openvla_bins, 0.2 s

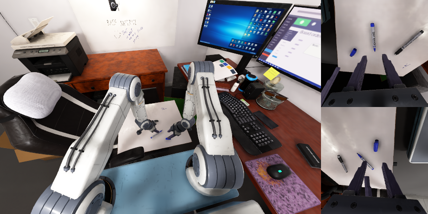R 64 209 813, -40 50 77, -4 83 -56, 40. L -35 177 844, 30 37 88, -61 -63 48, 40. Camera 1390, 0 -66 -75

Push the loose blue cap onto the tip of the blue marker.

128 134 135 128 128 128 127 128 134 135 128 128 128 127
